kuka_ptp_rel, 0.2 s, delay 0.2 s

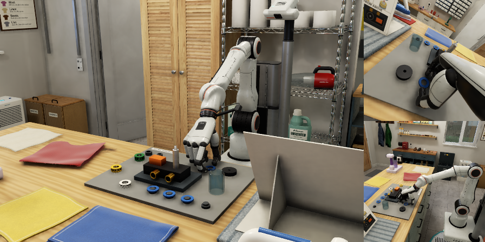R joints 1 -8 125 6 30 -11, 572 45 10, 2 18 -98, 100 -9 1, 27, tips 23 32 155, 23 101 157, 9 62 105, -14 57 94, -31 55 85. Torso joints 376. Base. Camera 1719 571 578, -84 -47 -29, -48 88 -2

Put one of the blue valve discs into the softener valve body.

GRIP(17.9)
SET_thumb({thumb_x 0.5, thumb_y 3.5, thumb_z 0.0})
SET_index({index_x 0.5, index_y -2.5, index_z 0.0})
